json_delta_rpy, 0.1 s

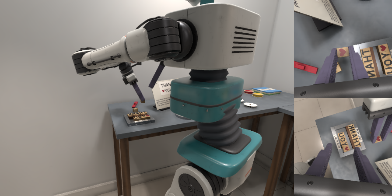R 320 29 1008, 32 33 -89, 66 -75 -3, 52. L 459 -13 896, -19 -41 -89, -90 44 -1, 27. Base. Camera -264 559 1174, 73 -62 -29, -65 -76 -1

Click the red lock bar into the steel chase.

{"right": {"position": {"x": 14.6, "y": -4.8, "z": -5.1}, "rotation": {"roll": -0.5, "pitch": -0.1, "yaw": -0.2}}, "left": {"position": {"x": -10.4, "y": 19.2, "z": 0.0}, "rotation": {"roll": 0.1, "pitch": 0.0, "yaw": 0.8}, "grip": 0.16}}
